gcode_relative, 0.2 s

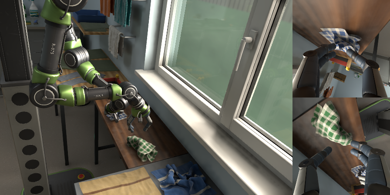R 388 -233 122, 3 8 -100, -94 34 0, 47, tips 0 -33 146, 12 32 147, -12 31 147. L 357 51 49, 35 65 -68, -94 22 -27, 26, tips 0 22 146, 12 -21 147, -12 -21 147. Base. Camera -38 -1076 822, 41 77 -48, 90 -42 10

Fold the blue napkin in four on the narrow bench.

T1 G91 G1 X0.0 Y0.0 Z0.0 A0.0 B0.0 C0.0 S47.2
T2 G91 G1 X0.7 Y-11.7 Z11.6 A-5.0 B-2.0 C-1.3 S25.6
